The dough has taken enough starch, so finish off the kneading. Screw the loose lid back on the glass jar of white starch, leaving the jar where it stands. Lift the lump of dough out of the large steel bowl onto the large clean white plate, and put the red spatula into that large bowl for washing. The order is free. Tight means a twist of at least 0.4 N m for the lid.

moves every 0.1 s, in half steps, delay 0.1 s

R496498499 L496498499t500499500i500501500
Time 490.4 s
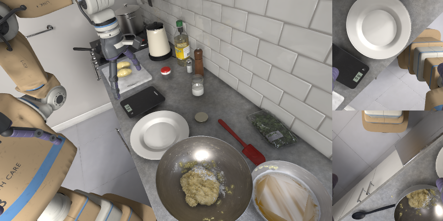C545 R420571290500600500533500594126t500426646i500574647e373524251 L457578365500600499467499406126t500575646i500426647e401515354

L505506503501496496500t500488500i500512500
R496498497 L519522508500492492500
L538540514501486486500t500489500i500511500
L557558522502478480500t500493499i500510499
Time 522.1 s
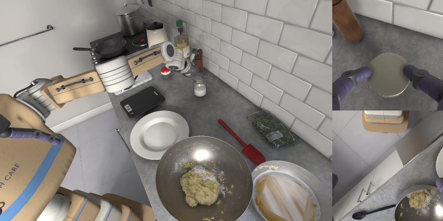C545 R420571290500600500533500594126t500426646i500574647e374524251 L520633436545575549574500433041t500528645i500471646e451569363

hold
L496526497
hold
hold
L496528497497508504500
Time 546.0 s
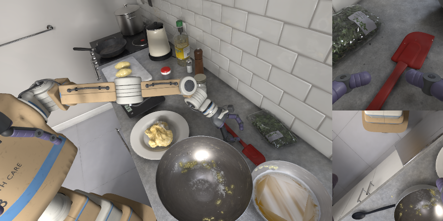C545 R420571290500600500533500594126t500426646i500574647e373524251 L550656355569562462451500413039t500528630i500473631e452590368

L491526496t500501503i500504499
L485520493t500498500i500501500
L476510487t500498499
L471500484t500497498
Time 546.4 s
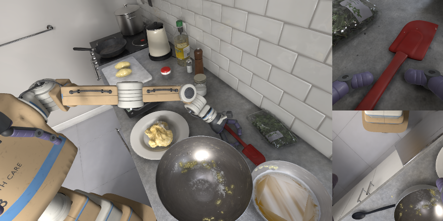C545 R420571290500600500533500594126t500426646i500574647e373524251 L548661354569561462451500413035t500527631i500475630e452592365

L468494479
L470494477
L472496478i500501500
L474496478
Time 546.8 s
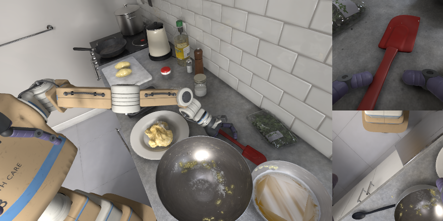C545 R420571290500600500533500594126t500426646i500574647e373524251 L542661350569561462451500413034t500525630i500475631e451588355

L476496477
L481496482
L492500500
L505502515
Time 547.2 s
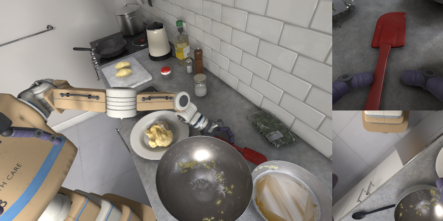C545 R420571290500600500533500594126t500426646i500574647e373524251 L539662347569561462451500413033t500525630i500475631e450586351

L505500515
hold
hold
L496496499500500500500i500499500
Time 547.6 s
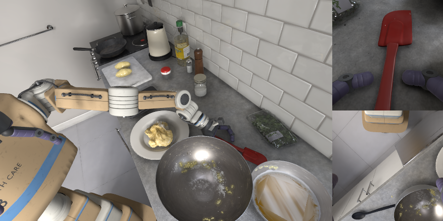C545 R420571290500600500533500594126t500426646i500574647e373524251 L540662349569562462451500413033t500525630i500476630e451587353

hold
hold
hold
hold
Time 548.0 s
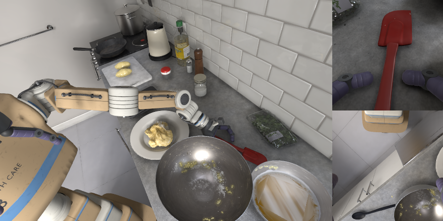C545 R420571290500600500533500594126t500426646i500574647e373524251 L540662349569562462451500413033t500525630i500475630e451587353

hold
hold
hold
Li500500501
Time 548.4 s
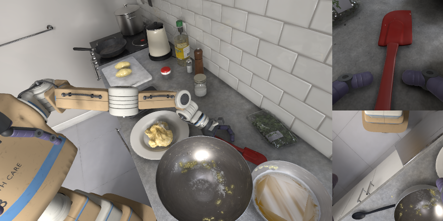C545 R420571290500600500533500594126t500426646i500574647e373524251 L540662349569561462451500413033t500525630i500475631e451587353

L496498499
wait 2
Lt500495500i500505500
L496500497
L496502497i500505500
Lt500497500i500505500
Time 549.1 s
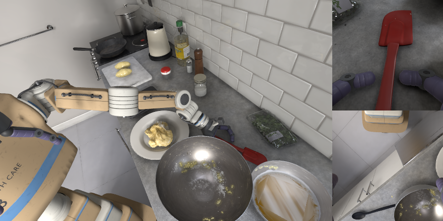C545 R420571290500600500533500594126t500426646i500574647e373524251 L541662349569561462451500413025t500521630i500479630e451588353

Li500505500
L496502499i500505500
Lt500497500i500505500
Li500505500
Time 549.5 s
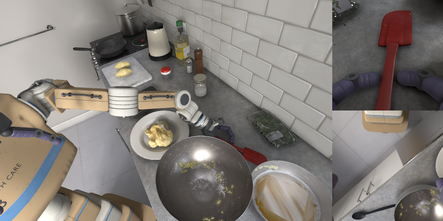C545 R420571290500600500533500594126t500426646i500574647e374524251 L541662349569561462451500413019t500519630i500483630e451588353

L496502499t500497500i500505500
Lt500497501
Lt500497501i500504501
L496504499t500501500i500500501
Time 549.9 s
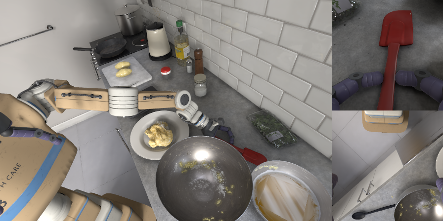C545 R420571290500600500533500594126t500426646i500574647e374524251 L540662349569561461451500413012t500516630i500487630e451588354

Lt500498499i500505498
L496502499t500495497i500510494
Lt500492496i500513492
L496502499i500512493
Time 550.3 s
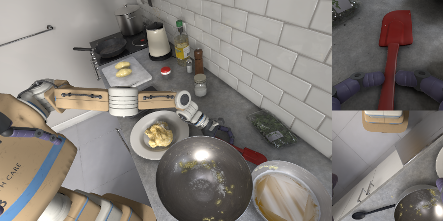C545 R420571290500600500533500594126t500426646i500574647e374524251 L541662349569561462451500413010t500516629i500489630e451588354

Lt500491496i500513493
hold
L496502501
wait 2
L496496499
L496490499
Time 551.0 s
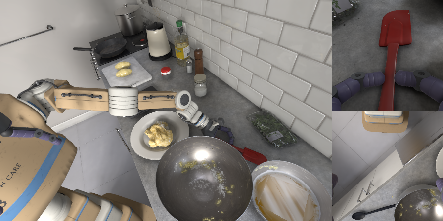C545 R420571290500600500533500594126t500426646i500574647e374524251 L541662349569561461451500413010t500516629i500489630e451588354

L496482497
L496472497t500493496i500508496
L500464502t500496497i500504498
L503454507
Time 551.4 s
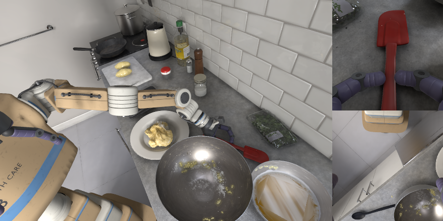C545 R420571290500600500533500594126t500426646i500574647e373524251 L541659349569562462451500413009t500516630i500490630e451586352

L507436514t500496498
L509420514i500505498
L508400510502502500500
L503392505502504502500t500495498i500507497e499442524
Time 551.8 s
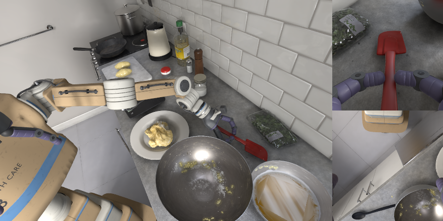C545 R420571290500600500533500594126t500426646i500574647e373524251 L543647352569561462451500413009t500516630i500489630e451579354

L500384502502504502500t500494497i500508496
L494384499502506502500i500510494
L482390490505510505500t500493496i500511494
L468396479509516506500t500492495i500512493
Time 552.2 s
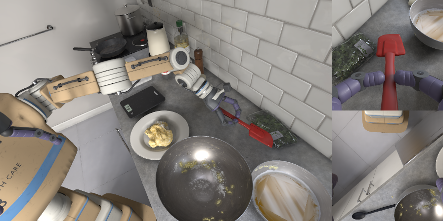C545 R420571290500600500533500594126t500426646i500574647e373524251 L543620352566564460448501415009t500515630i500489630e448562357

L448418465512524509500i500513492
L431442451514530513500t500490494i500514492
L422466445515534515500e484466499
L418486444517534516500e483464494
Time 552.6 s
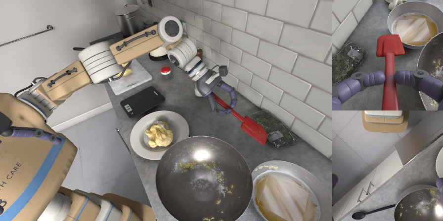C545 R420571290500600500533500594126t500426646i500574647e373524251 L533605345555571456435503424009t500515630i500489630e445554356

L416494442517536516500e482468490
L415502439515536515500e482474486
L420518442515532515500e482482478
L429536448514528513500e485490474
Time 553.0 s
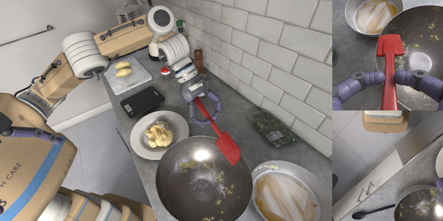C545 R420571290500600500533500594126t500426646i500574647e373524251 L514605331533583454416503446009t500515630i500489631e439545350

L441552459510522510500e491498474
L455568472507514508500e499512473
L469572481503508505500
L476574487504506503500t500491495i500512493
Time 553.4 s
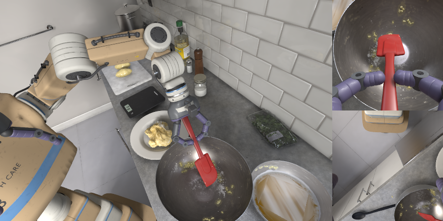C545 R420571290500600500533500594126t500426646i500574647e374524251 L503618324521587456409501459009t500515630i500489631e437546343

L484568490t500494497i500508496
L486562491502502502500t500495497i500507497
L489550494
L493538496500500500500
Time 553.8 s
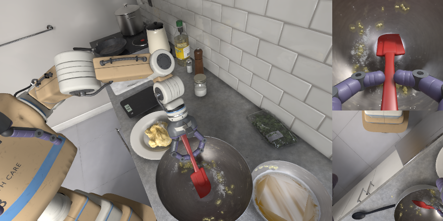C545 R420571290500600500533500594126t500426646i500574647e373524251 L500633322518588457408500461009t500515630i500489631e439553339

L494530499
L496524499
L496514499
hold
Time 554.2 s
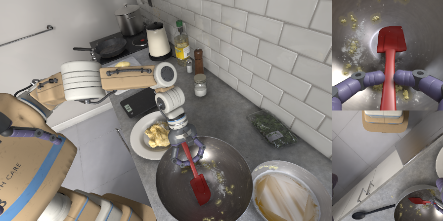C545 R420571290500600500533500594126t500426646i500574647e373524251 L499640322518588457408500461009t500515630i500489631e440556338

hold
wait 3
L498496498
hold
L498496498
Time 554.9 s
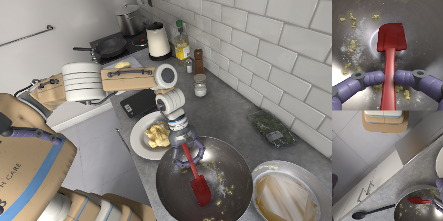C545 R420571290500600500533500594126t500426646i500574647e373524251 L500640322518588457408500461009t500515630i500489631e440556338

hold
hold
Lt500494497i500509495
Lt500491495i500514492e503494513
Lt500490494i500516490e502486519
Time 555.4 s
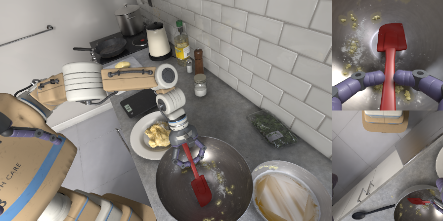C545 R420571290500600500533500594126t500426646i500574647e373524251 L500640322518588457408500461009t500515630i500489631e440556339

Lt500492496i500512493
L496494499t500497499i500504498
L496492499t500501500i500499500
L496490499t500504500i500496500
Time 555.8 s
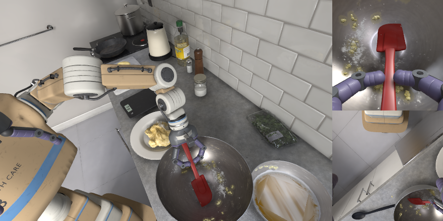C545 R420571290500600500533500594126t500426646i500574647e373524251 L500640322518588457408500461009t500515630i500489631e440554340

L496486499t500506500i500494500
L496474499t500516500i500482500
L498462500t500513501i500483500
L498446500498494498500i500487499
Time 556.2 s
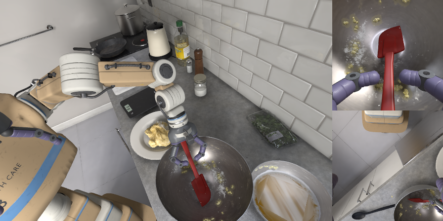C545 R420571290500600500533500594126t500426646i500574647e374524251 L500635322518588457408500461035t500528631i500476631e438551340

L496436499495488497500
L494434499491480494500
L496438499489474492500t500500499e467458493
L496444499488470491500t500499499
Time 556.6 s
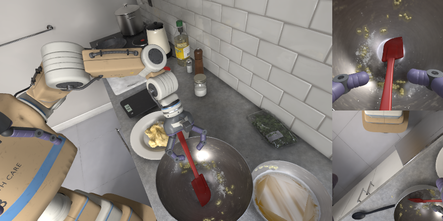C545 R420571290500600500533500594126t500426646i500574647e373524251 L500623322526585455413501450044t500531631i500470630e434545339

L496452497487470493500
L498462498489476494500
L498470498493482494500e478480495
L496482499496490497500
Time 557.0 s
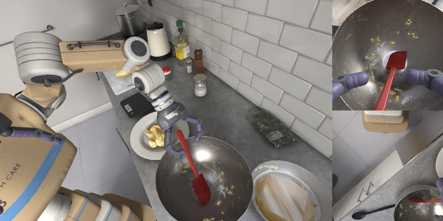C545 R420571290500600500533500594126t500426646i500574647e374524251 L500613322541579455426500433043t500530630i500470630e425536336

L496492499
hold
hold
hold
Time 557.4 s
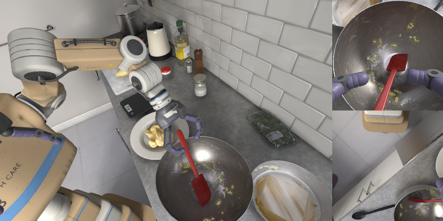C545 R420571290500600500533500594126t500426646i500574647e374524251 L500613322542579455427500432043t500530630i500470630e424536336

hold
hold
hold
hold
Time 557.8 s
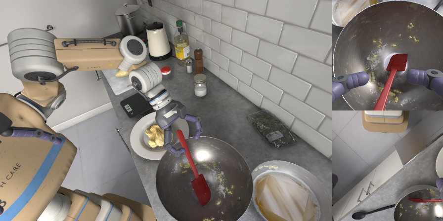C545 R420571290500600500533500594126t500426646i500574647e374524251 L500613322542579455427500432043t500530630i500470630e424536336

hold
hold
hold
hold
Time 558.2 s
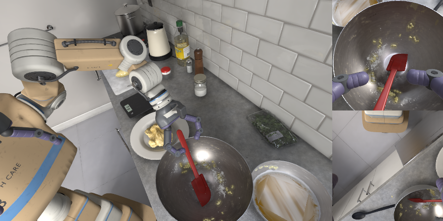C545 R420571290500600500533500594126t500426646i500574647e374524251 L500613322542579455427500432043t500530630i500470630e424536336

done
